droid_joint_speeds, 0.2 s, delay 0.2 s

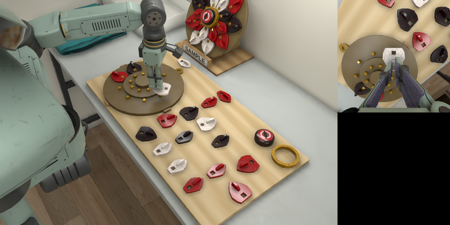R joints -77 104 79 112 73 94 23, 644 144 96, 0 0 -100, -86 -51 -1, 6. Torso joints 590. Base. Camera 95 -487 787, 49 51 -71, 71 -70 -2

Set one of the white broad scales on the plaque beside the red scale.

[-0.63, -0.02, -0.01, 0.03, 0.01, 0.01, -0.27, 0.97, 0.000, 0.000, 0.000, 0.00]
